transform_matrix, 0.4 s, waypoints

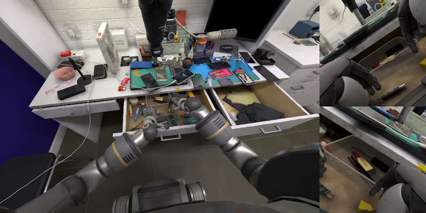R 607 -129 35, 3 26 -97, 100 6 5, 15, tips 12 20 105, 13 59 105, 6 37 62, -8 34 55, -18 33 49. L 589 -26 21, 38 -16 -91, -93 -6 -37, 13, tips 12 -26 105, 20 -52 106, 6 -53 105, -9 -34 55, -18 -33 50. Camera 262 -11 581, 56 -8 -83, -15 -99 0
right matrix: -0.074 0.997 0.030 0.607 0.964 0.063 0.257 -0.129 0.254 0.048 -0.966 0.035; gripper: 0.015; thumb: 0.012 0.020 0.105; index: 0.013 0.059 0.105; middle: 0.006 0.037 0.062; ring: -0.008 0.034 0.055; little: -0.018 0.033 0.049
left matrix: -0.006 -0.927 0.376 0.589 -0.985 -0.059 -0.162 -0.026 0.172 -0.371 -0.913 0.021; gripper: 0.013; thumb: 0.012 -0.026 0.105; index: 0.020 -0.052 0.106; middle: 0.006 -0.053 0.105; ring: -0.009 -0.034 0.055; little: -0.018 -0.033 0.050

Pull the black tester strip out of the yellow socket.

right matrix: -0.071 0.997 0.026 0.595 0.964 0.062 0.257 -0.142 0.255 0.043 -0.966 0.085; thumb: 0.013 0.020 0.104; middle: 0.006 0.037 0.063; ring: -0.009 0.034 0.055; little: -0.018 0.033 0.050
left matrix: -0.006 -0.927 0.375 0.574 -0.985 -0.059 -0.161 -0.014 0.171 -0.371 -0.913 0.061; gripper: 0.014; thumb: 0.013 -0.026 0.105; middle: 0.006 -0.052 0.105; little: -0.018 -0.033 0.049
